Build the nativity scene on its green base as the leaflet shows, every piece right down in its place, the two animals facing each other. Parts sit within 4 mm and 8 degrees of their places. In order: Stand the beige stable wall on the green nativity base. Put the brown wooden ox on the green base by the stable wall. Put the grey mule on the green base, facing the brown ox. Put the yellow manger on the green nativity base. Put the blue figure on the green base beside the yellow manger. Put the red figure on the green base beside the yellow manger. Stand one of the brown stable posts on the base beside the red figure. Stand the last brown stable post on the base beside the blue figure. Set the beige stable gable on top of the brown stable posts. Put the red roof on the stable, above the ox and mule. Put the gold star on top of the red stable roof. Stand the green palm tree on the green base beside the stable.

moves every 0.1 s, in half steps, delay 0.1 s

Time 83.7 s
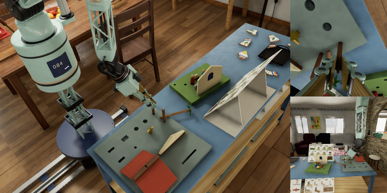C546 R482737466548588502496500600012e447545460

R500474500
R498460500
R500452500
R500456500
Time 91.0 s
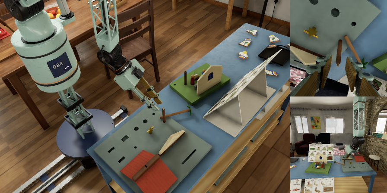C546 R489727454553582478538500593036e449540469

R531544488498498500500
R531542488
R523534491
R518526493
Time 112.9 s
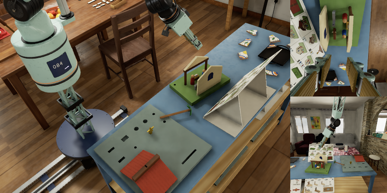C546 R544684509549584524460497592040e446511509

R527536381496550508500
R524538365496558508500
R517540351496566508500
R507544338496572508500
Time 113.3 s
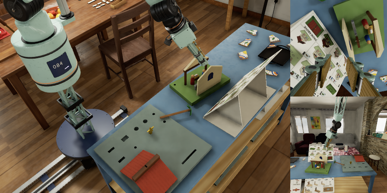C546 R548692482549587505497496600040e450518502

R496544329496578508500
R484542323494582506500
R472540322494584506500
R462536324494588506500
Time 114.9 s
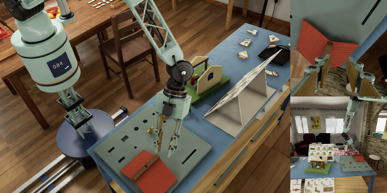C546 R490723385469585457582501443040e457556464

R445512489492536506500
R458508494494528506500
R470506496496520506500
R482504497496512504500
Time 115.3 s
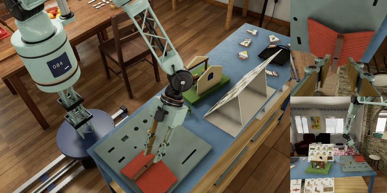C546 R482724384460583460571500430040e457561460

R492502500
hold
hold
hold
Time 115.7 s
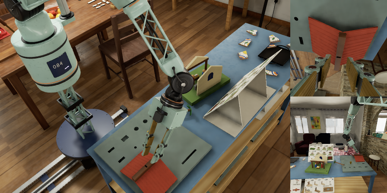C546 R481724384459582460570500428040e457562460

R492516492
R483532483
R475544477
R477542477
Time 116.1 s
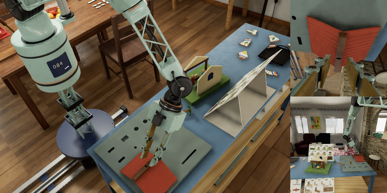C546 R477731380458582460570500428040e457566457

R481536483
R487528487
R492512494
R498502498
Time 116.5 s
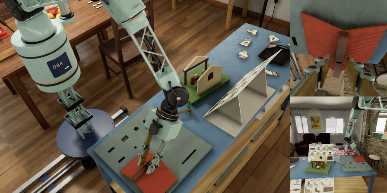C546 R475735378459582460570500428040e456570454

hold
hold
R500500500500500500460
hold
hold
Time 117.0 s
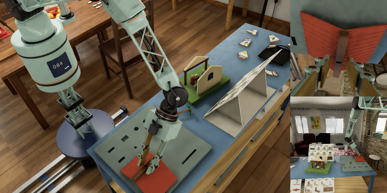C546 R475736378459582460570500428035e456570454

hold
hold
hold
R500496500
R500482500
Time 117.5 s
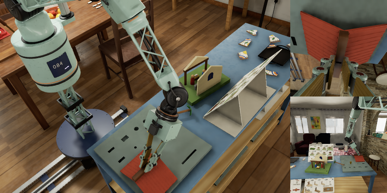C546 R475736378459582460570500428017e456570454

R500464500
R500458502
R500462502
R500480500
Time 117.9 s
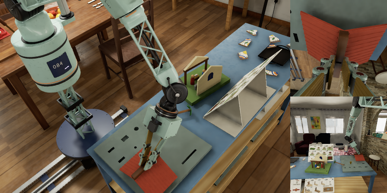C546 R475729378459582460570500429017e454564455

hold
hold
hold
R507480512502500500500
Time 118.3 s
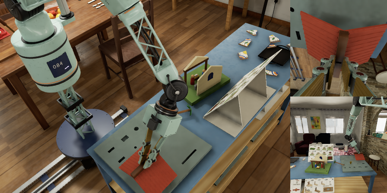C546 R475728378459582460570500428017e454564455

R516464529508498500500
R535448560518492501500
R551444589528488502500
R562438608536484500500
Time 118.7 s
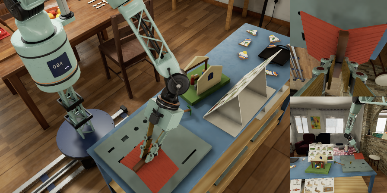C546 R481719389461585466574507433017e454555462

R565436616542480498500
R567438618545476491500
R567438618545472485500
R565438618541468478500
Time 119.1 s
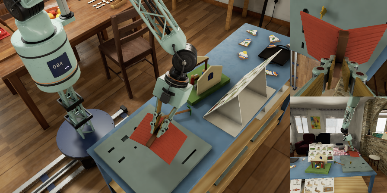C546 R495706413469594484585520451017e453542471

R567438618538464474500
R569444620530460470500
R571448620522458465500
R571458622512458463500
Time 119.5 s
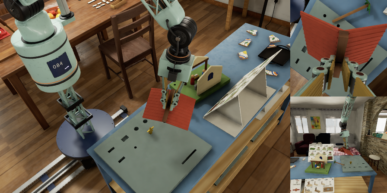C546 R507696434488599495597511477017e447525483

R571464624502456462500
R571474626492456465500
R567482620484460471500
R555492595483468481500
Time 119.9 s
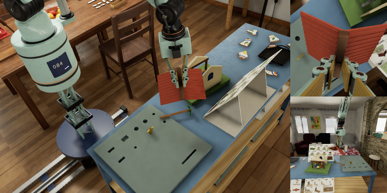C546 R522690460515599492599486508017e444513500

R542498571485478487500
R531498554488482491500
R527500548488486493500
R522502543490488495500
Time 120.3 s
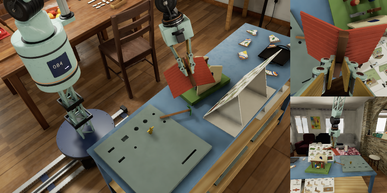C546 R531689475526595483594479527017e446511511

R520502537490490495500
R520502535490490497500
R518502535488492497500
R520502535488492497500
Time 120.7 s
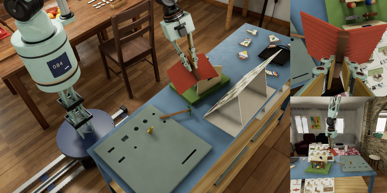C546 R535690482529593477592480535017e449512518

R522502539486492497500
R529502554482488499500
R540504568478486501500
R548504579474486503500
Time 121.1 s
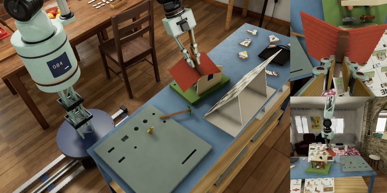C546 R540691491532590471589483543017e454514529

R557506595470486504500
R562512606468484504500
R557522597474488505500
R542532573482492503500
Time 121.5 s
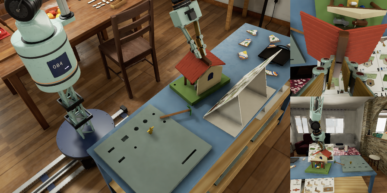C546 R552694512531583454584498554017e463523550

R522538535492494500500
R507532510
R500516500
R498504500
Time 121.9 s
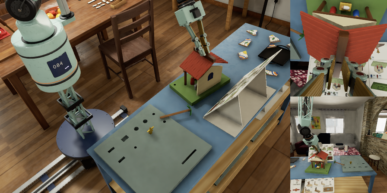C546 R555700517533581451583500556017e468530555

hold
hold
R500514498
R500526498
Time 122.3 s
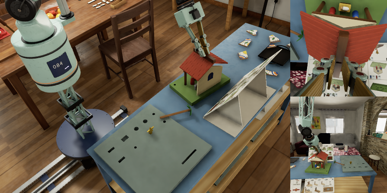C546 R555700517533582452583500556017e468530554

R500526498500500500500
R500514500
R500504502
R500506502
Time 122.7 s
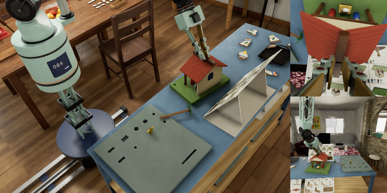C546 R555705517532582452583500556017e470533554

R500510500
R498508500
R500508500
R500508500
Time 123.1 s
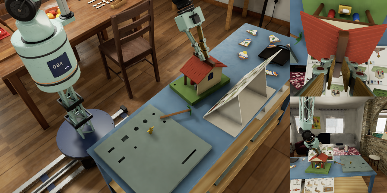C546 R555707517532582452583500556017e471534554

hold
hold
hold
R500502500500500500515
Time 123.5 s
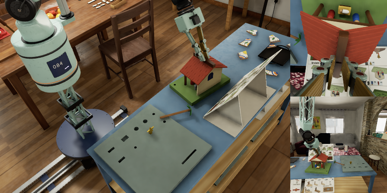C546 R555707517533582452583500556017e471535554

R500502500500500500512
hold
hold
R498498502
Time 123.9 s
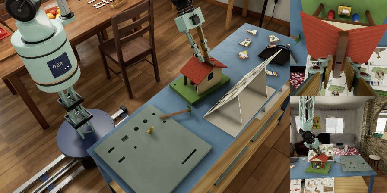C546 R555708517533582452583500556032e471535554

R494484508
R487464517500500502500
R474440527
R461432524500498504500
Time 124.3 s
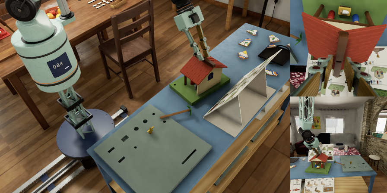C546 R553701520533582453582500557029e467529556

R439456484501492518500
R424488436500484532500
R429510414504480536500
R436514422506478534500
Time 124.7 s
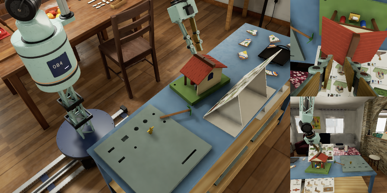C546 R539696511524586456575513565029e461520549

R444510435508478533500
R449512439508478531500
R455512443510478529500
R457512445513476525500
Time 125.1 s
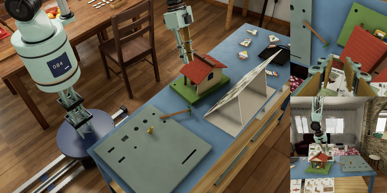C546 R530698500514592463561522576029e459518536

R459512448515476523500
R457514447515476521500
R461512452515476519500
R461514454517474517500
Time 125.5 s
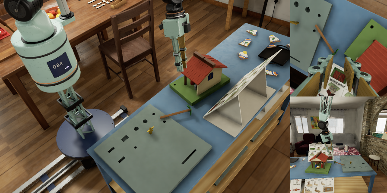C546 R521700490505596473543522587029e456518523

R463514454517472515500
R461516452519472511500
R463516454520472507500
R463516454520472505500
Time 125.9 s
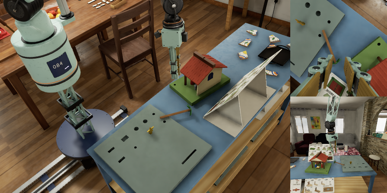C546 R514703480500599486524514596029e454519509

R463516454520472503500
R465518454520472501500
R465520452518470499500
R465520454518470495500
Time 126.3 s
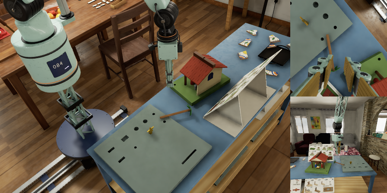C546 R505707469500600500500500600029e450522495

R463520454518470493500
R463522454517472491500
R463524454517472487500
R463524454515472485500
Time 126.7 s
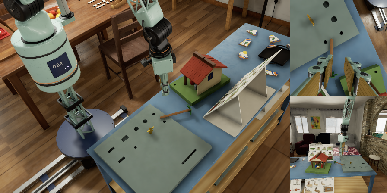C546 R498712460505599513479488597029e445525480

R463526452513472483500
R463526454513472483500
R461528452511472481500
R461528448509474478500
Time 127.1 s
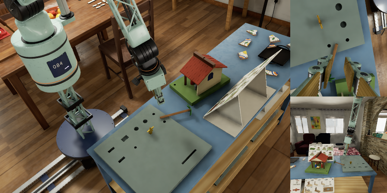C546 R491717452512597522461484591029e438530464

R459530450507474476500
R457534445505476474500
R453536441501476474500
R449538439501478474500
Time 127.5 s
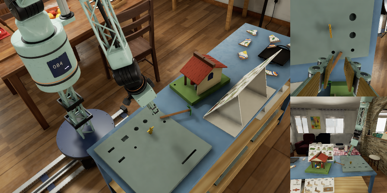C546 R483723441523593530443488581029e429538447

R453544439499480474500
R457554443497482476500
R476550465497490484500
R495538490
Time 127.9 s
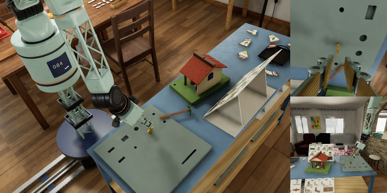C546 R473733429534588534431499572029e420549432

R504522504
hold
hold
hold
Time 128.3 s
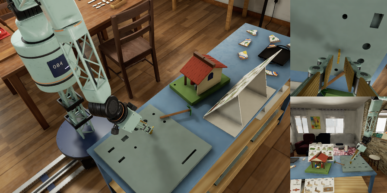C546 R473737429535588534431500572029e421551431

R508516506
R515534513
R521550519
R521550521
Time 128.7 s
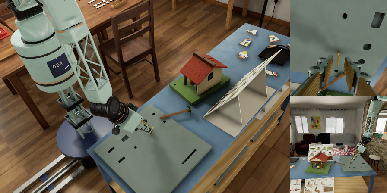C546 R475741430535588533431500572029e425556431

R517540517500500500500
R511528511
R506514504
hold
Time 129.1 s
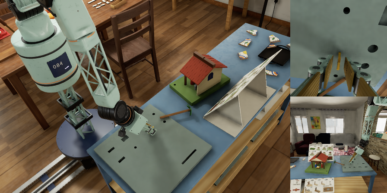C546 R479749434534588534430499572029e429562431

hold
hold
R500500500500500500471
hold
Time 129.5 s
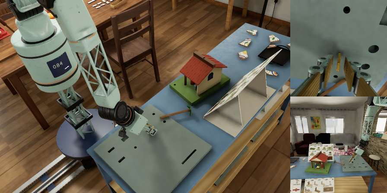C546 R479749434534588534430500572029e429562431

hold
hold
hold
hold
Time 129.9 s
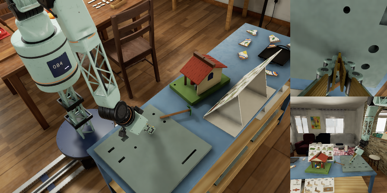C546 R479749434534588534430500572005e429562431

R500494500
R500482500
R500468500
R500456500
